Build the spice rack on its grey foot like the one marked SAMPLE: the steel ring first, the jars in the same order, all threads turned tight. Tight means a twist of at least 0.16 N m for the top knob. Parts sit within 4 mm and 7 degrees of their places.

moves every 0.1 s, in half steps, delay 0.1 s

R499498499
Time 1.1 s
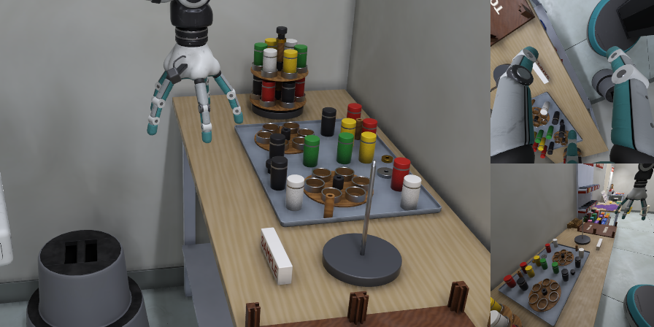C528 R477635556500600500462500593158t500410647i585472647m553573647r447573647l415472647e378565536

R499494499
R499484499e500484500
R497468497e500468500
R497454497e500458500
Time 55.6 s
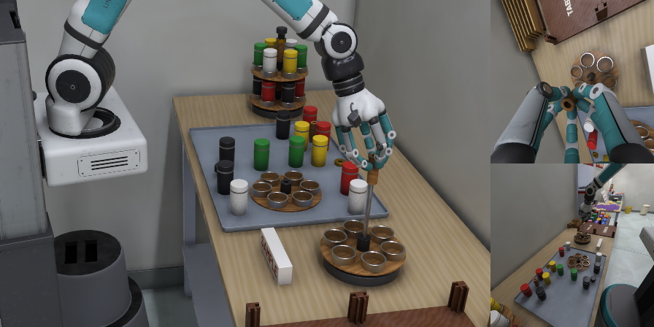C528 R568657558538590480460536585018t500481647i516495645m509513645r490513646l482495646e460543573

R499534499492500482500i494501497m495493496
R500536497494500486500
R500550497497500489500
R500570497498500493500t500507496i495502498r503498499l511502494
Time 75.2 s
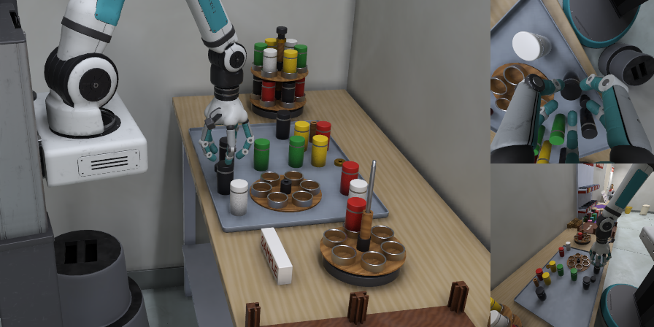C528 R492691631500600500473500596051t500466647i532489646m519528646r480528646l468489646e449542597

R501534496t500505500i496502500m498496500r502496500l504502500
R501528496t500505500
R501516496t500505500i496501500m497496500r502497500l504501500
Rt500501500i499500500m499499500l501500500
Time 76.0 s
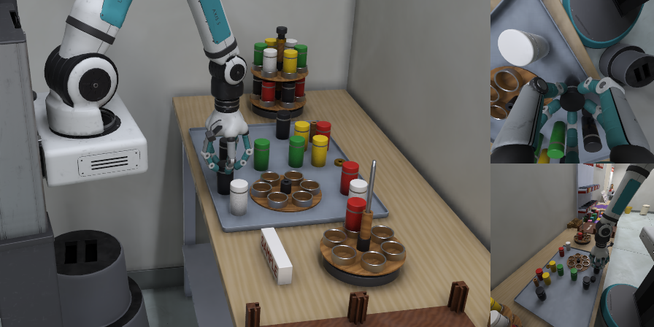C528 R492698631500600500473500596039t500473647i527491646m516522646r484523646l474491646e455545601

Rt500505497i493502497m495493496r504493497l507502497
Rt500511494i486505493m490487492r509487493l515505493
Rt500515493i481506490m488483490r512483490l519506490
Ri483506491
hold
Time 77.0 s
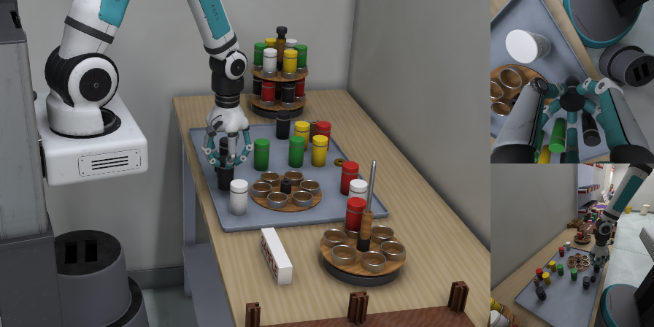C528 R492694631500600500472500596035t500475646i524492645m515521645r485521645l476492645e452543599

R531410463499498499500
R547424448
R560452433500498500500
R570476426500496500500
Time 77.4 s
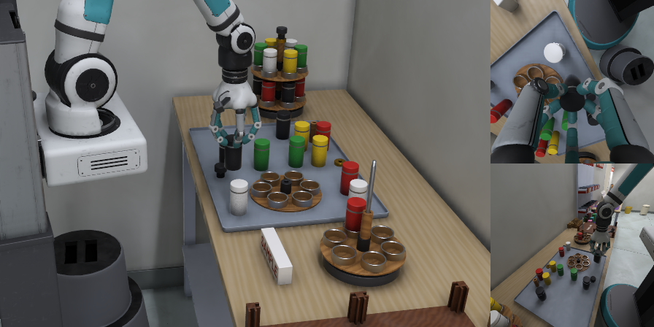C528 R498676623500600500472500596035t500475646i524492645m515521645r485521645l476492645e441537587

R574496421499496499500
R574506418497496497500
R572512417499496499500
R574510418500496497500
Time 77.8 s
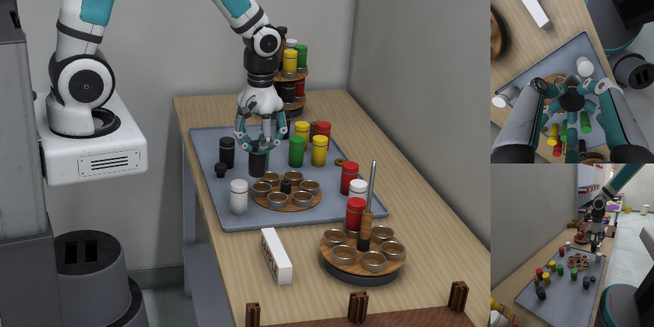C528 R513674607501600500469500595035t500475646i524492645m515521645r485521645l476492645e446538583

R574510418500496497500
R572512420497496497500i484505492l517506491
R572512420497496497500
R572512420
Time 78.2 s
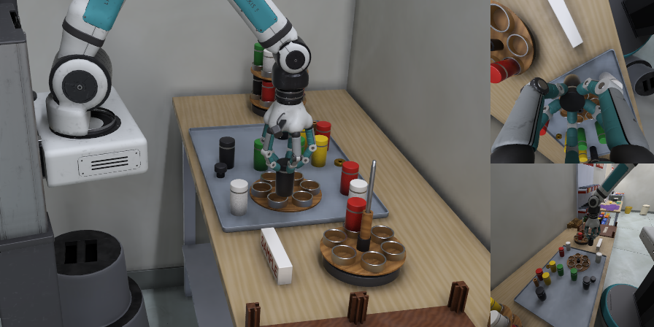C528 R529677590501600500466501594035t500475646i524492645m515521645r485521645l476492645e457542580

R571510421500498497500
R568510424500496497500
R560508433
R551506444499498499500
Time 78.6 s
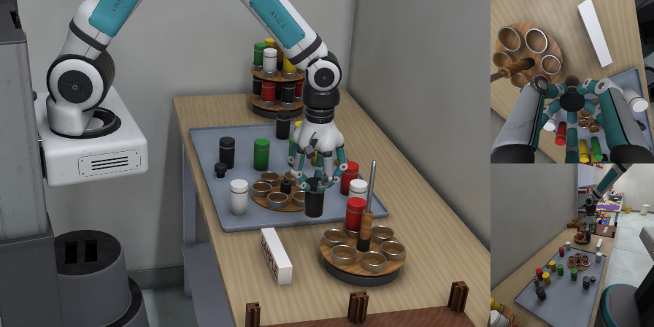C528 R544679573502600500464501593035t500475646i524492645m515521645r485521645l476492645e467547574

R538504458499498499500
R523502472
R511500485
Rt500514493r512485490l516505492
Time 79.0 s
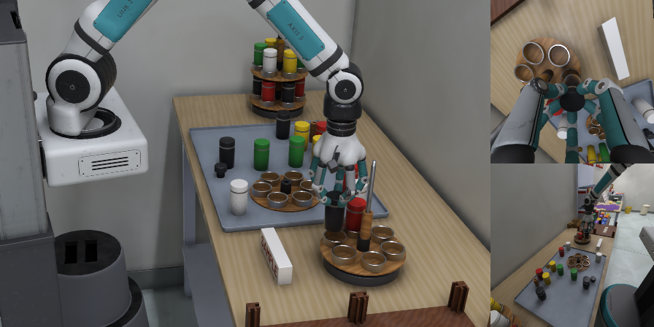C528 R552681564502600499463501593035t500475646i524492645m515521645r485521645l476492645e474552570

R499498499499500499500
R497498500
hold
hold
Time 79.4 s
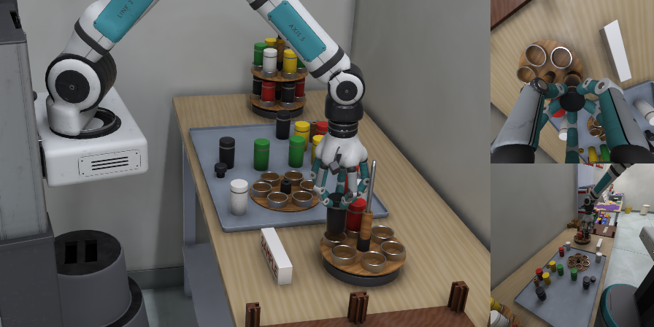C528 R553681563503600499463502593035t500475646i524492645m515521645r485521645l476492645e474552570

hold
R499496501
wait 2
R497498500i485506493m488485491r511484490
hold
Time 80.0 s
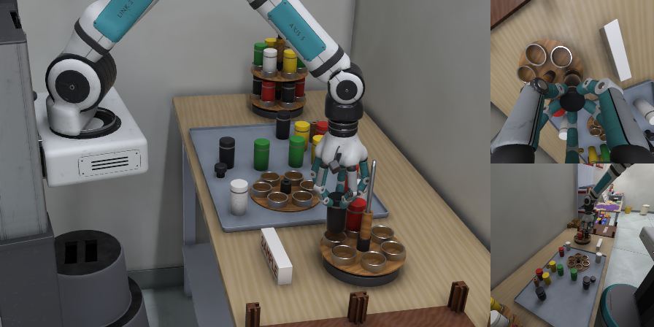C528 R553681563503600499463502593035t500475646i524492645m515521645r485521645l476492645e474552570

hold
R499512499
R499526499501500499500
R499532499
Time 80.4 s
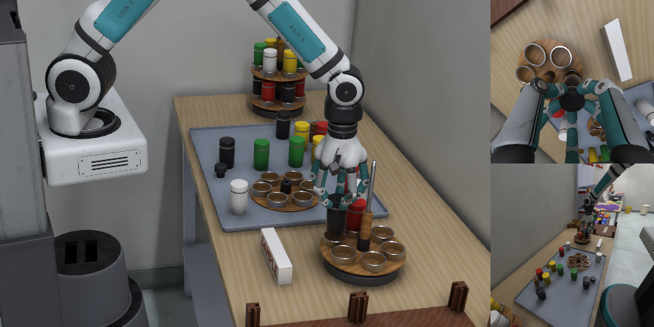C528 R553683563503600499463502593035t500475646i524492645m515521645r485521645l476492645e474552570

R497528500501500499500
R497522500
R496516499t500511495i488504495m491489494r509488493l512503495
R499506499t500504498i496501498m497496498r503496498l504501498
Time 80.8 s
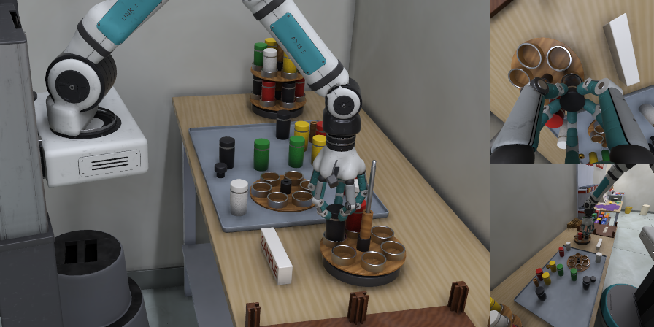C528 R553689563504600499463502593035t500475646i524492645m515521645r485521645l476492645e477555570

Rt500499500i501500500m500501500r500501500l499500500
hold
Rt500499500m500501500r500501500
Ri501500500m501500500l499500500
Rt500497500i503499500m502502500r498502500l498499500
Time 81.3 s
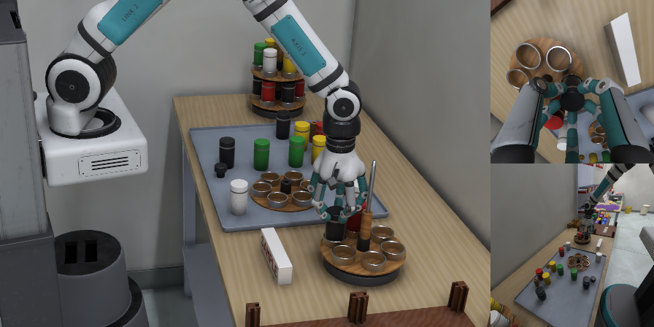C528 R553689563504600500463502593039t500473646i526492646m516523646r484523646l474492646e478555570

Rt500496500i504498500m503503500r497503500l496498500
Rt500497500i503499500m502503500l497499500
Ri501500500m501501500r499501500
Rt500498500i501500500m500501500r500501500l499500500
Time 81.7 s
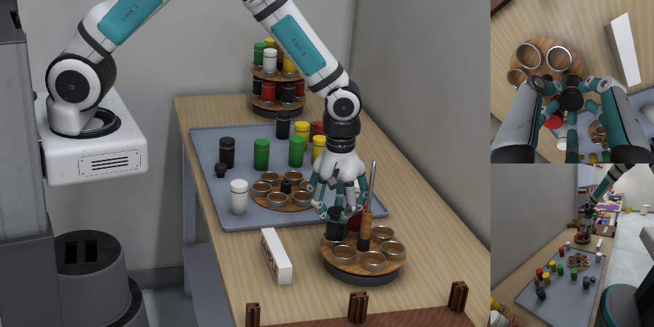C528 R553689563504600499463502593046t500469646i529490646m519525646r481525646l471490646e478555570

Ri502500500m500501500r500501500l498500500
Ri502499501
Rm501501501r499501501l498499501
hold
R497496500t500499500i501500500m501501500r499501500
R499478501
R498460509
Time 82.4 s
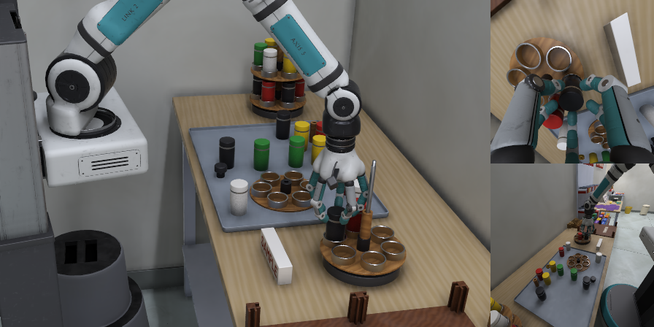C528 R553689563504600500463502593050t500467646i532490647m520527647r480527646l468490647e478555570

R499450537
R499454567
R502474591
R502496602501500501500
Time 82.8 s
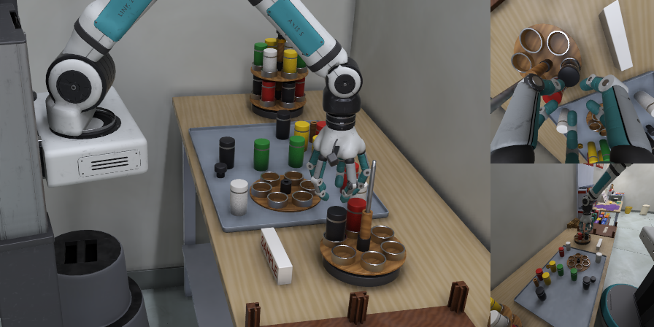C528 R553680573504600499463502593051t500467646i532490646m520527646r480527646l468489647e473551573

R502508605
R502510605
R501510606
R501508606501498501500
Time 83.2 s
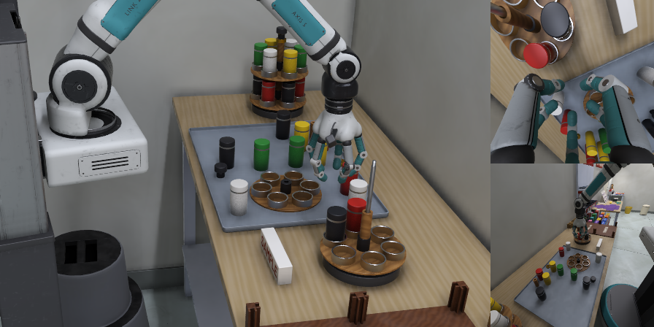C528 R554681596503600500463502593051t500467646i532490646m520527646r480527646l468489647e475553582

R502508605
R502508605501500501500
R502508605
R501508603
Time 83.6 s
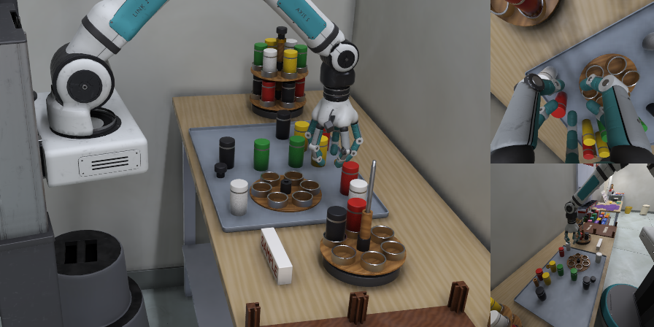C528 R555683619502600500462501593051t500467646i532490646m520527646r480527646l468489647e477557592

R501510603
R502508605501500501500
R502508605
R504508603
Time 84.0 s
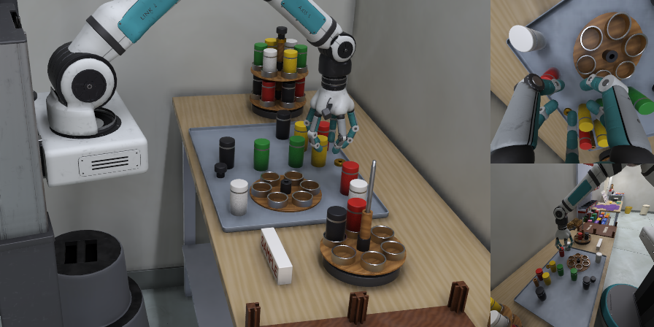C528 R556686642502600500462501593051t500467646i532490646m520527646r480527646l468489647e480563603

R504508603
R502508602
R501508603501500501500
R502508605
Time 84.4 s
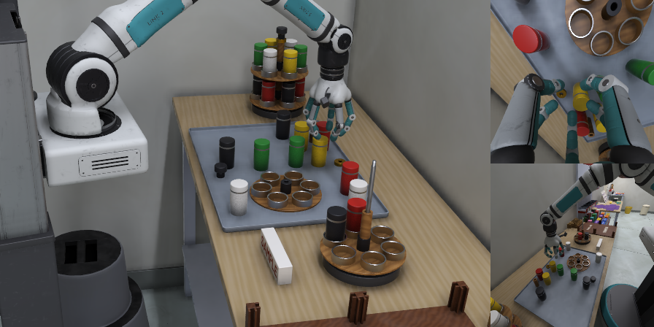C528 R557688664501600500462501593051t500467646i532490646m520527646r480527646l468489647e482573614

R502508602
R502508596
R501506585
R501506571
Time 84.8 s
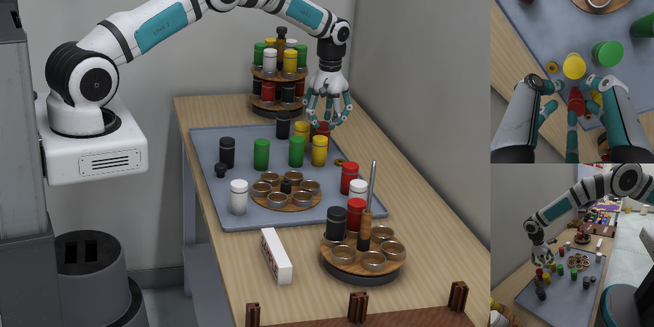C528 R558690686501600499462501593051t500467646i532490646m520527646r480527646l468489647e484587625

R501504552501500501500
R500502535
R501498517
hold
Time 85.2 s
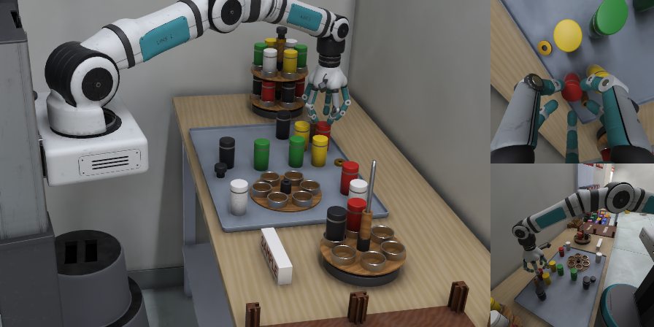C528 R559691697500600500462500593051t500467646i532490646m520527646r480527646l468489647e485600631

hold
R498498496
R498500496
R498514496
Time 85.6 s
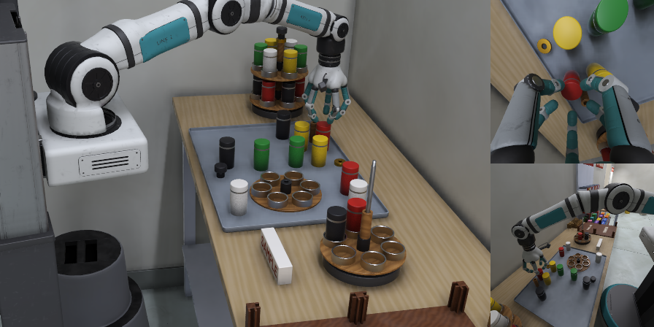C528 R559691697500600500462500593051t500467646i532490646m520527646r480527646l468489647e485601631

R500528494t500501500i499500500l502501499
R500534494t500504500i495501500m498497500r502497500l505502499
R498526496501500499500l505502500
R498514496t500504500m498497500
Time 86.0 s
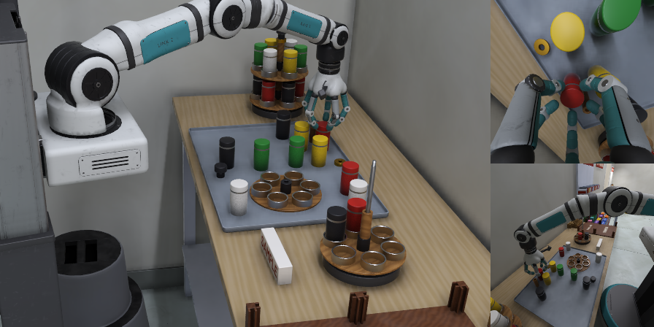C528 R559697697500600500462500593048t500469646i530490647m519526646r481526646l470490646e486604632

Rt500503500i497501500m498497500r502497500l503501500
Rt500501500i497501499l503501499
Rt500505498i491503496m495493497r505493497l508503496
Rt500502500i498501500m499499500r501499500l502501500
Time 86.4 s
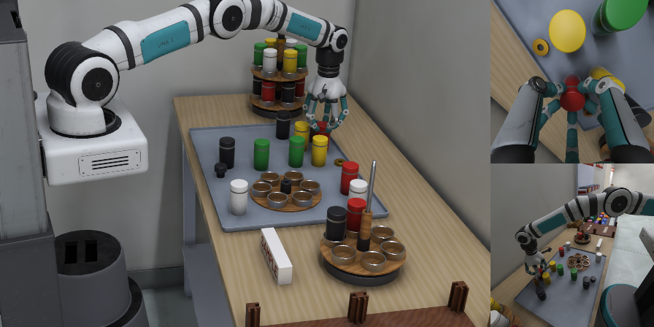C528 R559698696500600500462500593041t500472646i526491646m517523646r483523646l474492646e486604632

Rt500503501i501500501m501501501r499501501l499499501
Rt500503499i495502498m497496498r503496498l506502498
Rt500508496i486505493m491488493r509488494l514504493
Rt500513493i479507489m487482489r513482489l520506489
Ri481506490r512484490
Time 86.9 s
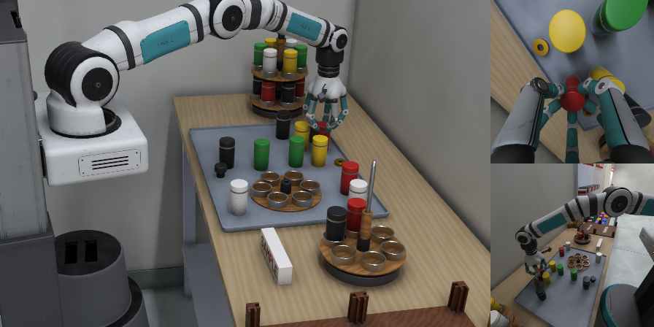C528 R559698696500600500462500593037t500474646i525492646m516522646r484522646l475492646e486604632

Rl518506491
Rm489485491
Rl517507491
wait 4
R498496496
hold
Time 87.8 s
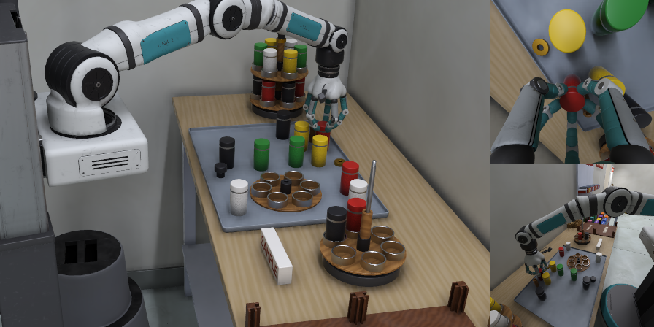C528 R559699696500600500462500593035t500475646i524492645m515521645r485521645l476492645e486604632

hold
R498496496
hold
R498486496
R499466499
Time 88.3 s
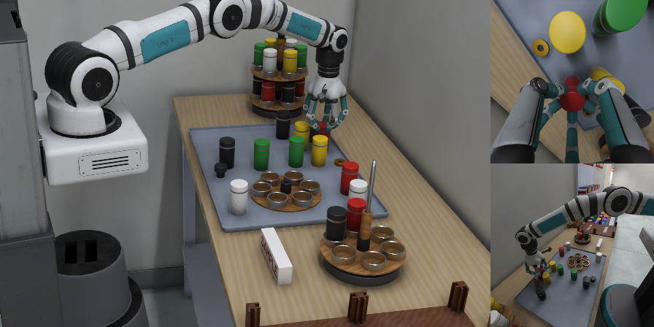C528 R559698696500600500462500593035t500475646i524492645m515521645r485521645l476492645e486604631

R498438496
R498412493
R498398485
R499394472
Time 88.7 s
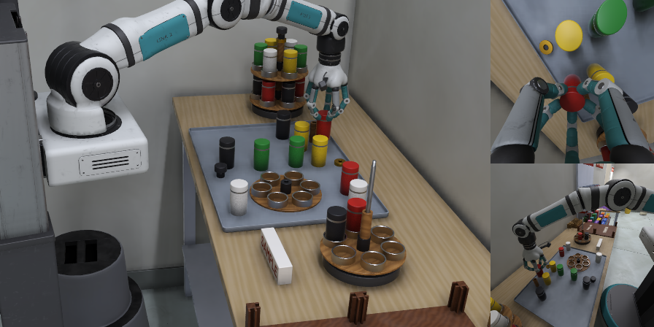C528 R559687696501600501462500593035t500475646i524492645m515521645r485521645l476492645e484597630

R498400455r513486491l516507492
R500410438
R497426422
R498442409
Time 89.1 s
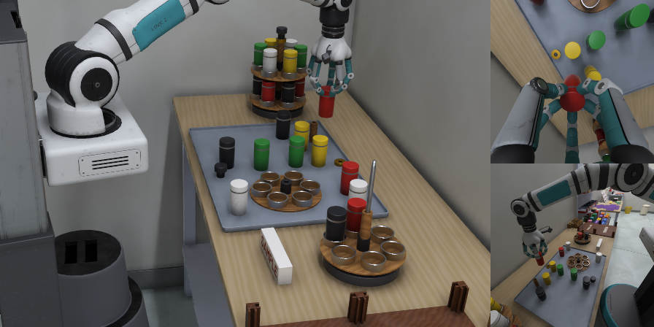C528 R559667687501600501462500593035t500475646i524492645m515521645r485521645l476492645e481581624

R498458398500502500500
R499470394
R497478393
R497484393500500500500
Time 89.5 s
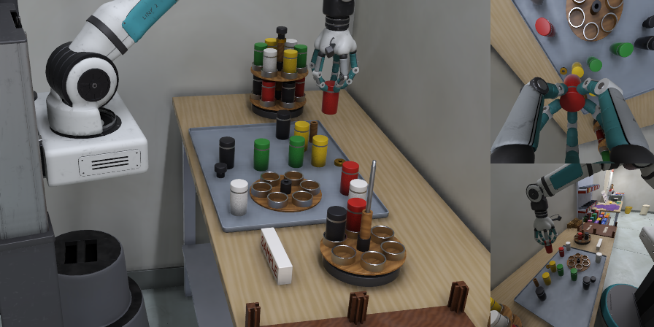C528 R558658667501600501463499593035t500475645i524492645m515521645r485521645l476492645e477565612

R499484391
R499484391500502500500
R499484391
R497486390
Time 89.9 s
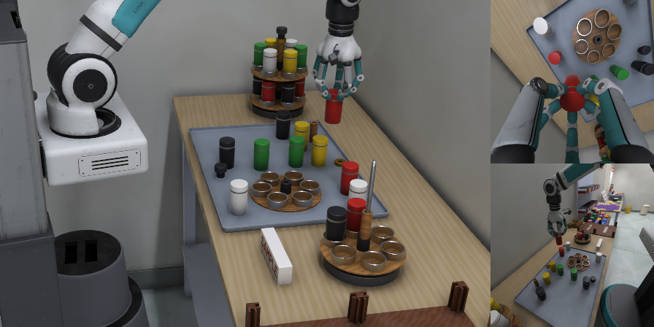C528 R558655645501600502464499593035t500475645i524492645m515521645r485521645l476492645e472555600

R499484391
R499484391500502500500
R499484391
R497486390
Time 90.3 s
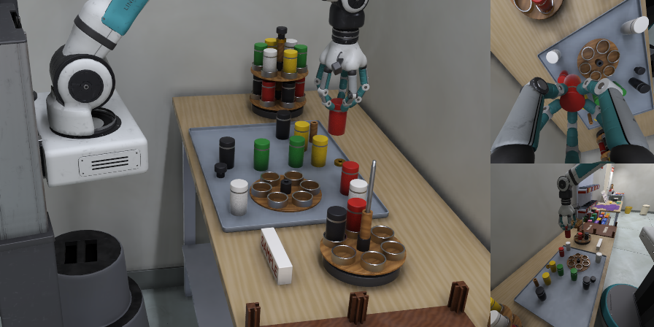C528 R558652622501600502464499593035t500475645i524492645m515521645r485521645l476492645e468549590

R497486393
R497486393500502497500
R497484393
R497484393
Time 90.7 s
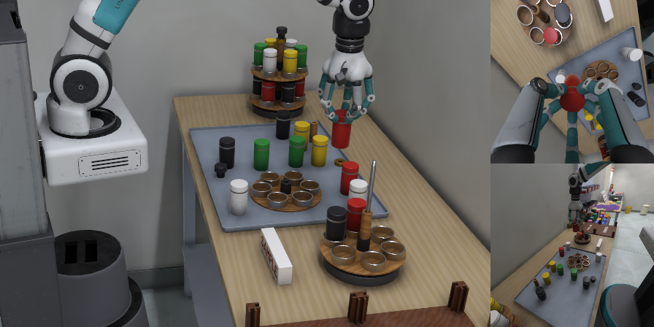C528 R557649599502600502465498594035t500475645i524492645m515521645r485521645l476492645e464546582

R497486393
R497486393
R497484393500502500500
R497484393
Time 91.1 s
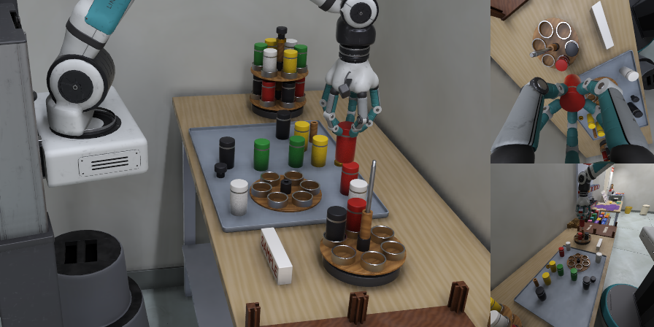C528 R557647576502600503466498594035t500475645i524492645m515521645r485521645l476492645e461544574

R499494394
R499512397
R499540418500502500500
R497572449
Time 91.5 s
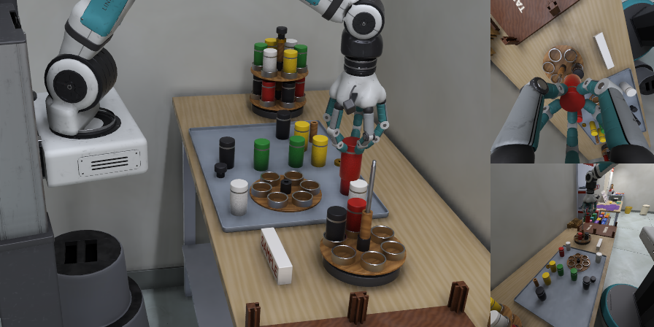C528 R556646554502600503466498594035t500475645i524492645m515521645r485521645l476492645e462545567

R496596478499500499500
R497602494i481507490l515507493
R497592500
R497580500
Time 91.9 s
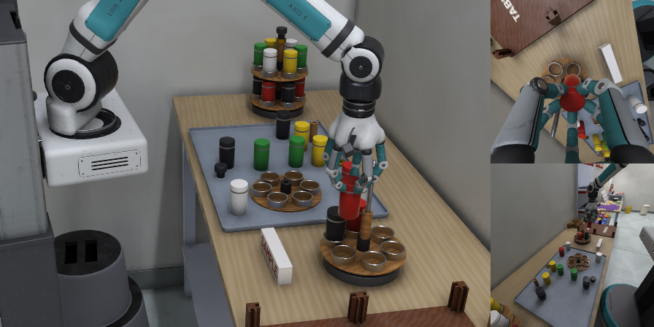C528 R556665547502600503467498594035t500475645i524492645m515521645r485521645l476492646e469549563

R497562500
R497544500
R499524501
R497508500
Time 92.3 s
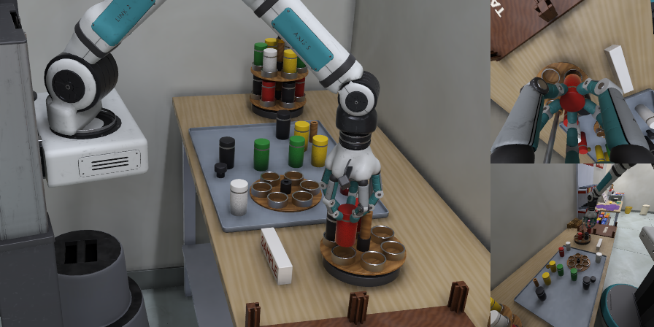C528 R556679547503600503467498594035t500475645i524492645m515521645r485521645l476493646e476554562

hold
R497496500
hold
Rt500512494r512485490
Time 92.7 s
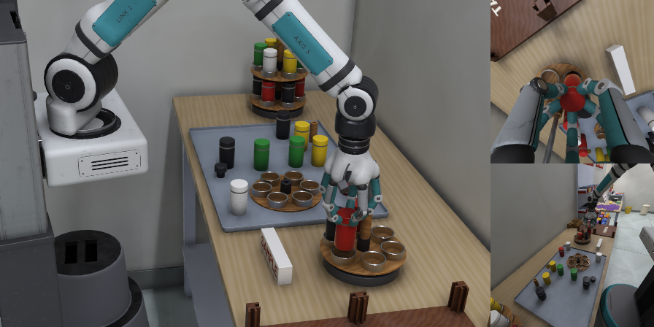C528 R556681547503600503467498594035t500475645i524492645m515521645r485521645l476493646e476555562

hold
R499498501
hold
R499498501
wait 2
R496512502501500499500
R496528502
R496534502501500499500
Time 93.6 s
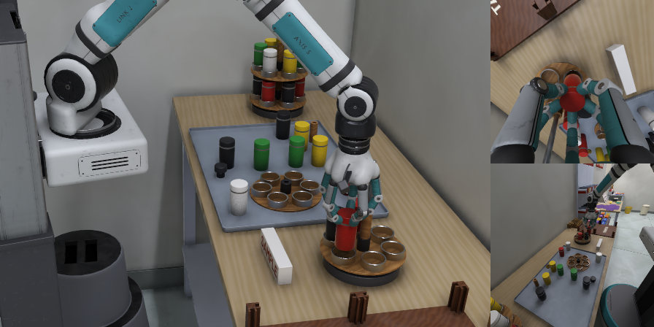C528 R556682547503600503467498594035t500475645i524492645m515521645r485521645l476493646e477555562

R499528501
R497520500
R499514499t500509495i486506493m492488494r510488493l511505495
R497508500t500503498i495502498m497496498r503496498l504502498
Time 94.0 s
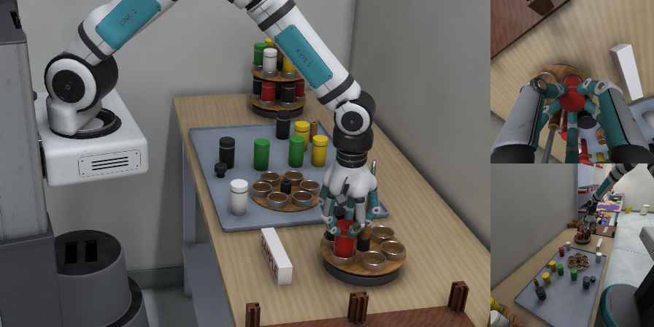C528 R556688547504600504467498594035t500475645i524492645m515521645r485521645l476493646e480558561

Rt500499500i500499500m500501500r500501500l499500500
Ri501500500
Rt500499500i501500500m500500499r500500499
Rt500499500i501500500m500500499r500500499l499500500
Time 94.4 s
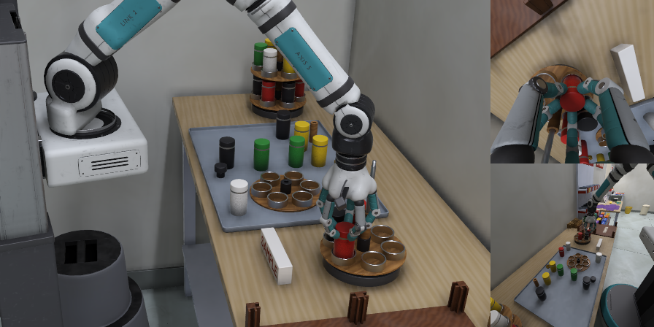C528 R556690548504600504467498594039t500473646i526492646m516523646r484523646l474492646e480558561

Rt500497500i502499500m502502500r499502500l497499500
Rt500496500i504498500m503503500r498503500l496499500
Rt500497500i503499500
Rm501501500r499501500
Rt500499500i501500500r499501500l498499500
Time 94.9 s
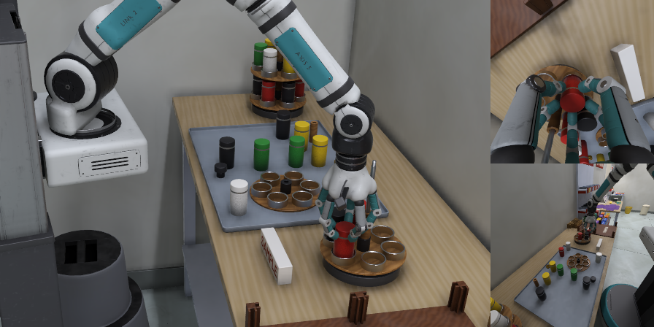C528 R556690548504600504467498594046t500469646i529490646m519525646r482525646l471491646e480558561

Rt500498500i502500500m500501500
Rt500498501m501501501r499501501
Ri502499501r499501501
Rt500499501m501501501
R499494499t500499500m500501500r499501500l499499500
R497478500i501500500m500501500
R490458499
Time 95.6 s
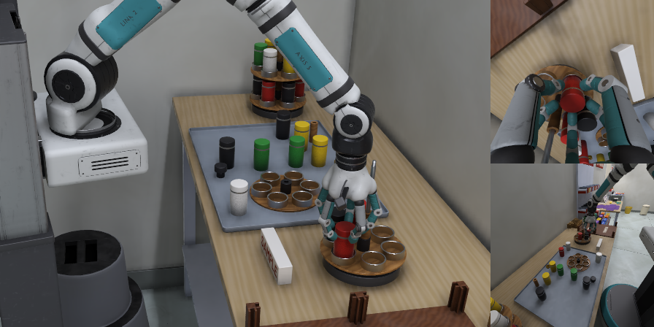C528 R556690547504600504467498594050t500467647i532490647m520527647r481527647l469490646e480558561

R465448500
R439450504500502500500
R432472536
R441496571499504501500
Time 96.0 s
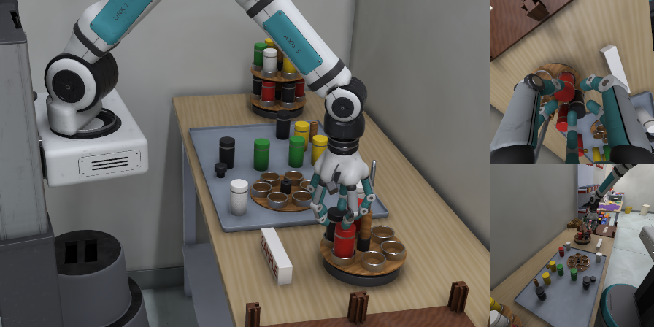C528 R550680548504600504467498594052t500466646i532490647m520527646r480528646l468490646e472551563

R461508594
R475506602500504503500
R484506604
R488506605500502500500
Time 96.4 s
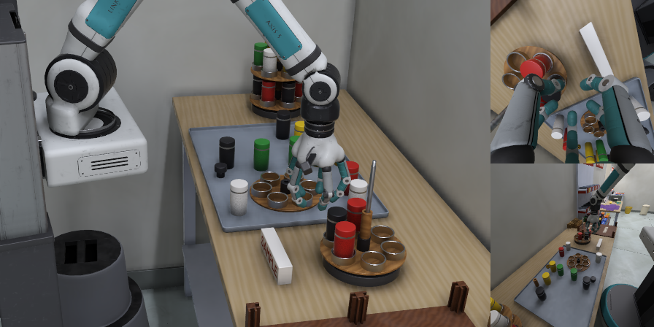C528 R541681566503600503470498595052t500466646i532490647m520527646r480528646l468489646e466547570

R490506607500502500500
R490504607501502501500
R491506605501504501500
R491506605
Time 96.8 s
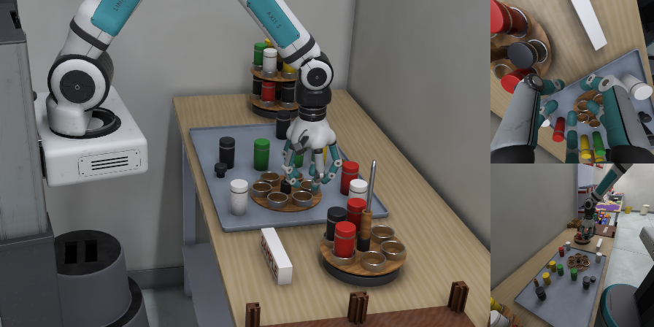C528 R539682589503600502471499596052t500466646i532490647m520527646r480528646l468489646e466547579

R491506605
R490506604501502501500
R490506604501504501500
R491504605
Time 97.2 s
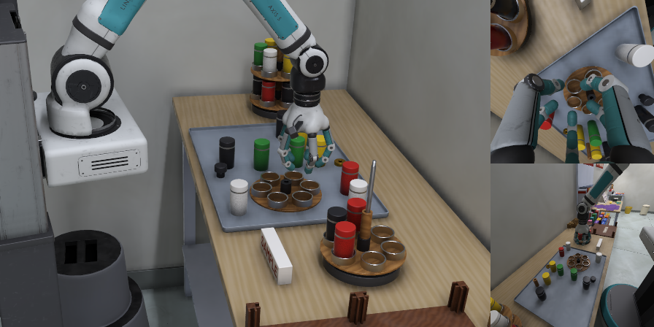C528 R538684611502600502473499596052t500466646i532490647m520527646r480528646l468489646e468549589

R493504604500502500500
R493506604500502500500
R490506604500502500500
R490506604501504501500
